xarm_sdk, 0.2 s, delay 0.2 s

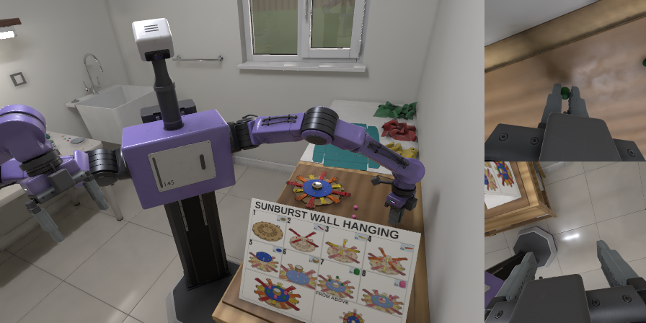R 396 -244 405, 24 20 -95, 64 -77 0, 94. L 395 655 53, 0 0 -100, 28 -96 0, 15. Base. Camera 943 -29 791, -82 23 -52, 32 94 -9
right.set_servo_cartesian([396.1, -244.1, 405.3, 180.0, -17.9, 39.9])
right.set_gripper_position(850)
left.set_servo_cartesian([394.6, 655.2, 52.5, -179.9, 0.1, 16.0])
left.set_gripper_position(134)
base.move(0.0, 0.0, 0.0)

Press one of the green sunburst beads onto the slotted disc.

right.set_servo_cartesian([395.8, -244.8, 405.4, 180.0, -18.0, 39.9])
left.set_servo_cartesian([306.9, 628.5, 79.1, -179.8, -0.1, 34.1])
left.set_gripper_position(0)
